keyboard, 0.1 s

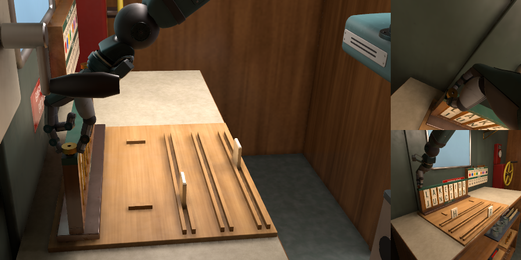R -208 389 735, -1 97 -22, -100 -1 1, 10, tips 13 28 124, 16 62 125, 7 44 68. Base. Camera 597, 1 43 90, 100 -3 0

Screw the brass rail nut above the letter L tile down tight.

> f1 k9 e7 j3 x10 middle 0 0 -1
